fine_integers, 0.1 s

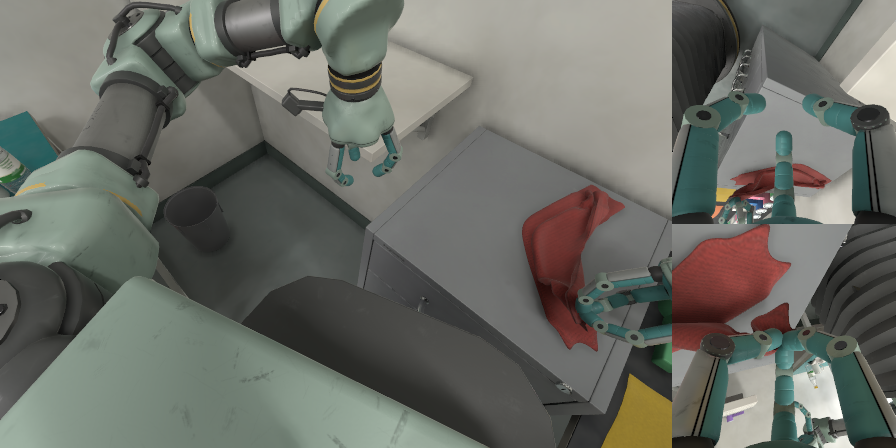R 356 -246 924, -17 55 -82, -69 52 50, 0, tips 0 -10 143, 5 3 141, -6 4 142. L 418 132 1001, 14 -5 -99, 76 64 8, 40, tips 0 28 147, 24 -14 147, -24 -14 146. Base. Camera 90 28 1341, 51 23 -83, 41 -91 0
35604,-24615,92403,-11842,26820,9282,0,0,-982,14276,488,314,14144,-551,361,14174,41834,13208,100085,12705,27063,179,3998,0,2817,14652,2445,-1380,14658,-2402,-1384,14648,0,0,0

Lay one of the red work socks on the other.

35523,-24533,92692,-11701,26616,9890,2094,0,1101,12876,-1909,-1086,11995,1947,-1131,12018,41836,13210,100086,12706,27063,179,3991,0,2853,14649,2421,-1354,14648,-2409,-1364,14643,-4,4,2
